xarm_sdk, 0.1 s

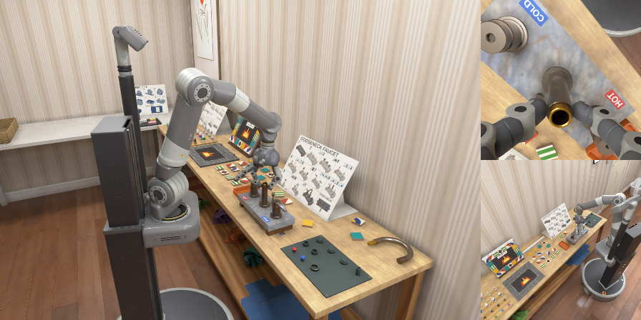R 462 156 166, -4 3 -100, -86 50 5, 25, tips 0 -26 176, 30 125 157, 0 22 179, -30 124 157. Base. Camera 159 -1099 822, 14 91 -39, 99 -16 -1
arm.set_servo_cartesian([461.9, 155.5, 166.2, 177.2, 0.1, -120.1])
arm.set_gripper_position(141)
arm.move_thumb(0.0, -26.5, 176.2)
arm.move_index(30.3, 124.7, 157.0)
arm.move_middle(0.0, 22.0, 178.7)
arm.move_ring(-30.3, 124.5, 157.2)
base.move(0.0, 0.0, 0.0)

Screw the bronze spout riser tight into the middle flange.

arm.set_servo_cartesian([462.0, 155.7, 166.1, 177.2, 0.1, -134.6])
arm.set_gripper_position(39)
arm.move_thumb(0.0, -9.5, 170.2)
arm.move_index(30.3, 119.6, 161.0)
arm.move_middle(0.0, -1.0, 168.7)
arm.move_ring(-30.3, 119.5, 161.2)
